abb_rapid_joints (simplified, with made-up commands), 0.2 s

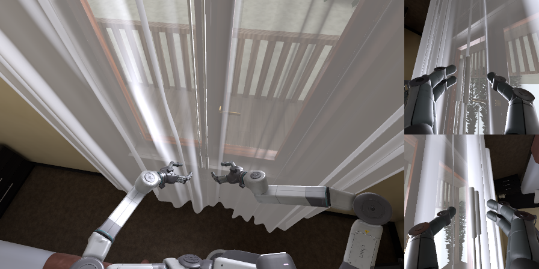R joints 124 15 -118 115 48 -22 -13, 491 212 1201, 37 73 -58, -89 46 0, 56, tips 0 -37 145, 12 35 146, -12 35 146. L joints 31 128 -47 126 -7 30 10, 461 382 1201, 60 -51 -62, 65 76 0, 56, tips 0 37 146, 12 -36 147, -12 -36 147. Torso joints 320. Camera 37 187 2210, 54 12 -83, 18 -98 -3
T_ROB_R: MoveAbsJ [124.5,15.1,-117.8,115.0,47.8,-21.8,-12.9], v10, fine, tool0;
T_ROB_R: g_MoveTo 55.7;
T_ROB_R: Set_thumb [0.0,-37.3,145.4];
T_ROB_R: Set_index [11.5,35.5,146.4];
T_ROB_R: Set_middle [-11.5,35.5,146.4];
T_ROB_L: MoveAbsJ [31.4,127.6,-47.3,125.8,-7.0,29.6,9.5], v10, fine, tool0;
T_ROB_L: g_MoveTo 55.8;
T_ROB_L: Set_thumb [0.0,37.3,145.7];
T_ROB_L: Set_index [11.5,-35.6,146.9];
T_ROB_L: Set_middle [-11.5,-35.6,146.9];
Set_torso [319.7];

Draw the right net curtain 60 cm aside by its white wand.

T_ROB_R: MoveAbsJ [124.4,14.1,-117.8,114.0,48.2,-21.7,-13.0], v30, fine, tool0;
T_ROB_R: g_MoveTo 51.3;
T_ROB_R: Set_thumb [0.0,-33.8,145.4];
T_ROB_R: Set_index [11.5,32.5,146.4];
T_ROB_R: Set_middle [-11.5,32.5,146.4];
T_ROB_L: MoveAbsJ [31.4,127.5,-47.3,125.7,-7.0,29.7,9.5], v10, fine, tool0;
T_ROB_L: g_MoveTo 56.2;
T_ROB_L: Set_thumb [0.0,37.2,146.0];
T_ROB_L: Set_index [11.5,-35.9,146.9];
T_ROB_L: Set_middle [-11.5,-35.9,146.9];
